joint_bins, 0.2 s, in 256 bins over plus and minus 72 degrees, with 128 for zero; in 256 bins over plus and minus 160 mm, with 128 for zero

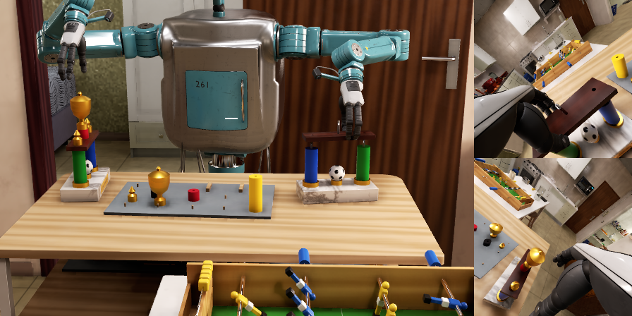R joints 86 70 -42 122 77 -98 44, 462 -329 317, 0 0 -100, 100 0 0, 96, tips 15 -12 123, 21 106 124, 4 106 125. L joints 116 90 -107 123 57 -63 59, 478 428 176, 8 -2 -100, -95 -29 -7, 48, tips 16 -15 124, 24 -78 125, 6 -78 125. Torso joints 264. Base. Camera 2275 473 617, -94 -18 -27, -19 98 -1

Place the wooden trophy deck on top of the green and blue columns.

128 128 128 128 128 128 128 255 128 128 128 128 128 128 128 128 128 127 128 127 128 127 130 129 89 128 128 128 128 128 128 128 128 128 128 128 128 128
